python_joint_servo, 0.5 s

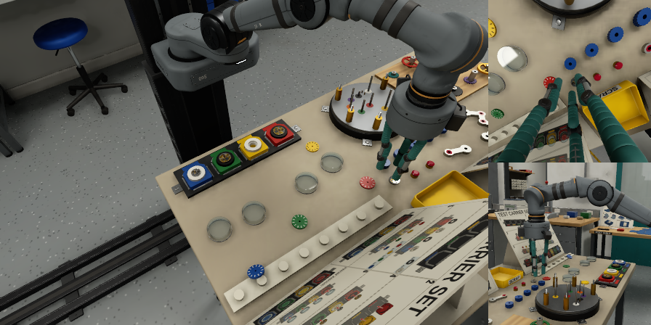R joints -18 1 55 47 -28 94 -22, 675 187 46, -2 1 -100, -18 98 1, 31. Torso joints 702. Base. Camera 906 -279 616, -58 27 -77, 51 86 -8
arm.servo_j([-0.308, 0.024, 0.961, 0.821, -0.482, 1.648, -0.391])
arm.gripper.move(0.031)
torso.move(0.702)
base.move(0.000, 0.000, 0.000)

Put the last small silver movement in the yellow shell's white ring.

arm.servo_j([-0.299, 0.008, 1.074, 0.625, -0.521, 1.742, -0.425])
